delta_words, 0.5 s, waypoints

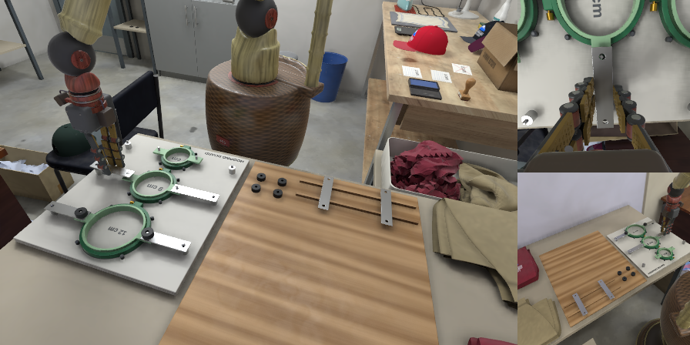R -363 495 609, 0 100 0, -31 0 -95, 25. Base. Camera 559, 3 64 77, 100 -4 0

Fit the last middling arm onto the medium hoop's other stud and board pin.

R down 8 close 25 B500500500
